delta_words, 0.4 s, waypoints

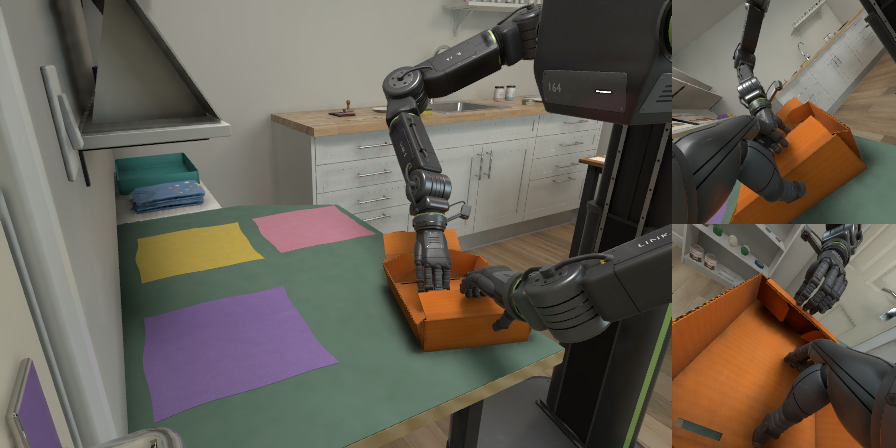R 187 421 706, -1 100 0, -3 0 -100, 81, tips 12 -11 103, 18 89 104, 3 90 105, -10 90 103, -23 86 87. L 238 372 572, -8 90 44, 16 44 -88, 48, tips 13 -10 104, 17 -71 105, 3 -70 105, -10 -70 102, -23 -71 92. Base. Camera 435, 0 37 93, 100 1 0

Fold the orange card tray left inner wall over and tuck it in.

R down 7 away 1 tipaway 2 close 1t500500500i500500500m500504500r500500500l500501500 L down 6 near 6 tipnear 1 close 1t500500500i500501500m499502502r500499500l500500500 B500500500
